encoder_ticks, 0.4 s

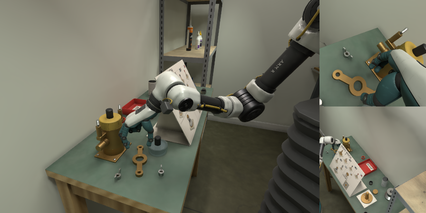R joints 8 24 105 9 -77 26, 476 -383 76, 0 0 -100, 94 -35 0, 56, tips 15 11 125, 24 82 126, 6 82 126, -10 41 65, -21 40 58. Torso joints 457. Base. Camera 608 93 434, -37 -83 -41, -91 40 1
2134,2321,3238,2151,1167,2340,56,15,11,125,24,82,126,6,82,126,-10,41,65,-21,40,58,457,0,0,2048

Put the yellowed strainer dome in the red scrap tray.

2248,2420,3291,2270,1017,2343,55,15,11,125,24,81,126,6,82,126,-10,41,66,-22,40,59,457,0,0,2048
